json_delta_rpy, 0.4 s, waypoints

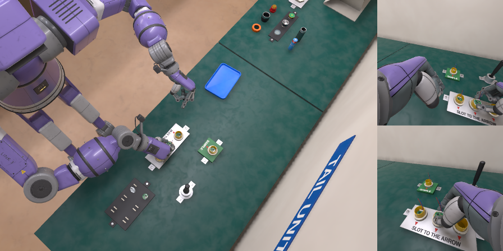R 489 170 53, -1 54 -84, 100 1 -1, 8, tips 15 30 124, 15 60 126, 7 45 64, -10 43 56. L 445 307 137, 30 -52 -80, -85 -52 1, 0, tips 21 -44 81, 18 -48 125, 6 -43 75, -10 -40 66. Base. Camera 730 -87 1128, -20 32 -93, 78 62 5

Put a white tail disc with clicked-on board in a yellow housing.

{"right": {"position": {"x": 0.0, "y": 0.0, "z": -2.0}, "rotation": {"roll": 1.2, "pitch": -0.1, "yaw": 0.3}, "grip": 0.00, "thumb": {"thumb_x": 1.5, "thumb_y": 8.3, "thumb_z": -2.1}, "index": {"index_x": 1.0, "index_y": -7.9, "index_z": -2.0}, "middle": {"middle_x": 0.0, "middle_y": 0.1, "middle_z": 0.0}, "ring": {"ring_x": 0.0, "ring_y": -0.4, "ring_z": 0.4}}, "left": {"position": {"x": 0.1, "y": -0.5, "z": 0.4}, "rotation": {"roll": 0.5, "pitch": -0.6, "yaw": -0.4}, "thumb": {"thumb_x": 0.0, "thumb_y": -0.1, "thumb_z": 0.1}, "index": {"index_x": -0.1, "index_y": -0.6, "index_z": 0.5}, "middle": {"middle_x": -0.1, "middle_y": 0.5, "middle_z": 0.3}, "ring": {"ring_x": 0.0, "ring_y": 0.0, "ring_z": -0.1}}, "base": {"forward": 0.0, "left": -0.4, "turn_left": 0.0}}
